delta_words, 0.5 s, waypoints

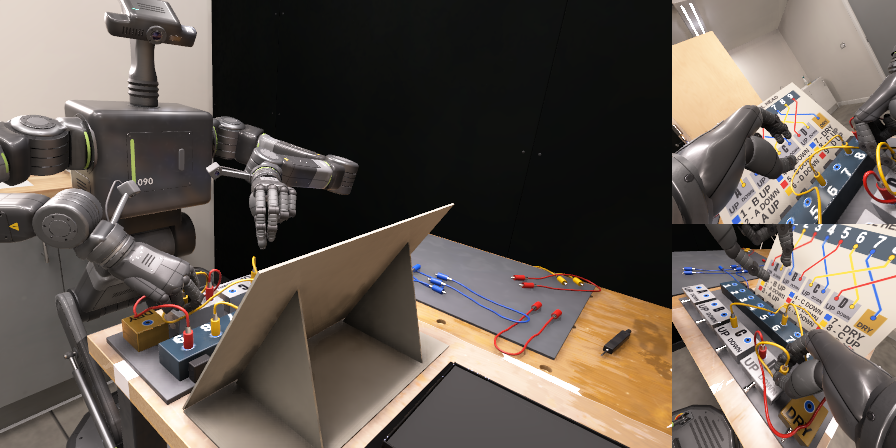R -234 369 624, 12 89 44, 98 -3 -22, 2, tips 17 37 123, 23 52 124, 6 58 124, -10 43 56, -22 42 51. L -105 256 667, 13 76 -63, -26 64 72, 26, tips 15 -26 125, 24 -67 126, 6 -68 125, -10 -40 66, -21 -39 60. Base. Camera 1292, 3 32 95, 100 -8 0

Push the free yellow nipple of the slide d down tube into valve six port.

R left 3 down 8 away 1 tipnear 3 tipright 3 close 2t500520492i498492497m499488495r500500501l501500500 L down 1 tipaway 0t500501500i500499500m500500500r500500500l500499499 B500500500
